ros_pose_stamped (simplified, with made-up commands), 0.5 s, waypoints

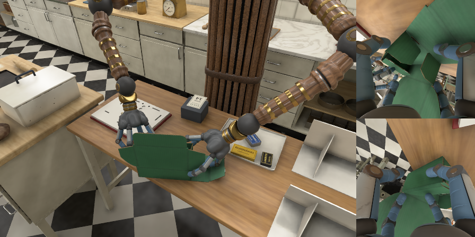R 761 -200 80, 42 34 -84, -37 91 19, 80, tips 0 -50 179, 49 -2 178, 0 50 179, -49 0 178. L 697 29 68, 26 -68 -69, -19 67 -72, 132, tips 0 69 179, 86 0 178, 0 -83 179, -85 1 178. Base. Camera 1333 276 863, -69 -33 -65, -41 91 -3
right_pose: {position: {x: 0.7609, y: -0.1998, z: 0.0804}, orientation: {x: -0.159, y: 0.946, z: 0.141, w: 0.246}}
right_gripper: {position: 0.0800}
right_thumb: {thumb_x: 0.0000, thumb_y: -0.0495, thumb_z: 0.1788}
right_index: {index_x: 0.0490, index_y: -0.0024, index_z: 0.1784}
right_middle: {middle_x: 0.0000, middle_y: 0.0501, middle_z: 0.1795}
right_ring: {ring_x: -0.0493, ring_y: 0.0001, ring_z: 0.1785}
left_pose: {position: {x: 0.6974, y: 0.0288, z: 0.0676}, orientation: {x: -0.138, y: 0.909, z: -0.385, w: 0.084}}
left_gripper: {position: 0.1323}
left_thumb: {thumb_x: 0.0000, thumb_y: 0.0688, thumb_z: 0.1787}
left_index: {index_x: 0.0864, index_y: -0.0002, index_z: 0.1781}
left_middle: {middle_x: -0.0001, middle_y: -0.0832, middle_z: 0.1792}
left_ring: {ring_x: -0.0854, ring_y: 0.0007, ring_z: 0.1783}
base: {forward: 0.0000, left: 0.0000, turn_left: 0.000}

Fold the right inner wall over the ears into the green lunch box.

right_pose: {position: {x: 0.7587, y: -0.1964, z: 0.0649}, orientation: {x: -0.205, y: 0.938, z: 0.110, w: 0.257}}
right_gripper: {position: 0.0792}
right_thumb: {thumb_x: 0.0000, thumb_y: -0.0493, thumb_z: 0.1787}
right_index: {index_x: 0.0524, index_y: 0.0088, index_z: 0.1793}
right_middle: {middle_x: 0.0002, middle_y: 0.0495, middle_z: 0.1785}
right_ring: {ring_x: -0.0494, ring_y: 0.0001, ring_z: 0.1784}
left_pose: {position: {x: 0.6962, y: 0.0284, z: 0.0627}, orientation: {x: -0.135, y: 0.908, z: -0.387, w: 0.084}}
left_gripper: {position: 0.1490}
left_thumb: {thumb_x: 0.0000, thumb_y: 0.0860, thumb_z: 0.1784}
left_index: {index_x: 0.0827, index_y: 0.0002, index_z: 0.1785}
left_middle: {middle_x: -0.0001, middle_y: -0.0836, middle_z: 0.1792}
left_ring: {ring_x: -0.0819, ring_y: -0.0005, ring_z: 0.1789}
base: {forward: 0.0000, left: 0.0002, turn_left: 0.001}
